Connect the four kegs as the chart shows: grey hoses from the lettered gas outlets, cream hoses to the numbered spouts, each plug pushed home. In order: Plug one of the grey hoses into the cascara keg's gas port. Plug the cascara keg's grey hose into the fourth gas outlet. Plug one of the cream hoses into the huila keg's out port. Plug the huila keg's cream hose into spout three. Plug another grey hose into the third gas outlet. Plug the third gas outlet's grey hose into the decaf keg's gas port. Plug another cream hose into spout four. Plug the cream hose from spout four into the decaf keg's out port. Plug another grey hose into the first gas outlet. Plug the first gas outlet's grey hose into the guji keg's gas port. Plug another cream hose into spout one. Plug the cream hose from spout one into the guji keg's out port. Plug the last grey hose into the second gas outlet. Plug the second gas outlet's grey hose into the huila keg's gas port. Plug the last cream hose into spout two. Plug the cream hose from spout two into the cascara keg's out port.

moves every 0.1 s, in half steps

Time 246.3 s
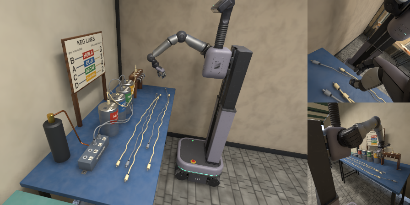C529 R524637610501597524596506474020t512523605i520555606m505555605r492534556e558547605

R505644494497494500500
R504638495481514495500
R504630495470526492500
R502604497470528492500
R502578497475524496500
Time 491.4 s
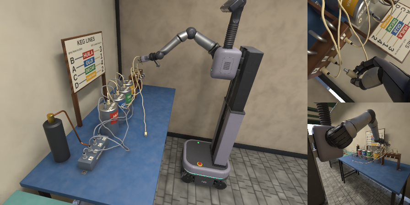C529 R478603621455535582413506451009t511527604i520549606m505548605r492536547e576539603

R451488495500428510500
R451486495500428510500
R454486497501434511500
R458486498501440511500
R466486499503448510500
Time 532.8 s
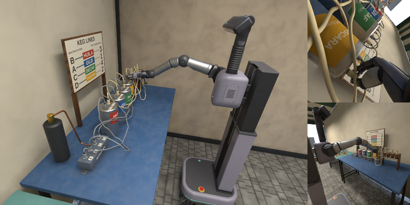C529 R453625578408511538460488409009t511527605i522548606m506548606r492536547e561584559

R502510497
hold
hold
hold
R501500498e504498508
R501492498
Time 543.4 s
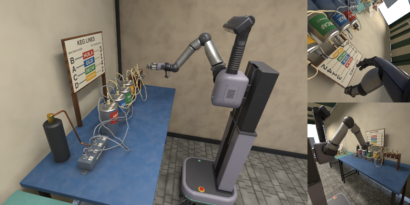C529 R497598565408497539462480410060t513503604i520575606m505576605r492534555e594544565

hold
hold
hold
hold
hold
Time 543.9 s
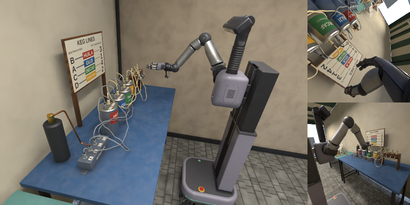C529 R497598565408496539462480410060t513503604i520575606m505576605r492534555e594544565

hold
hold
hold
hold
hold
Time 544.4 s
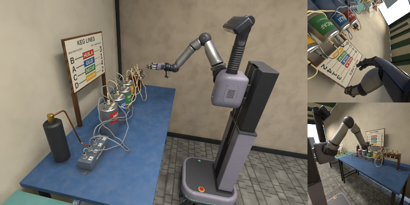C529 R497598565408496539462480410060t513503604i520575606m505576605r492534555e594544565

done
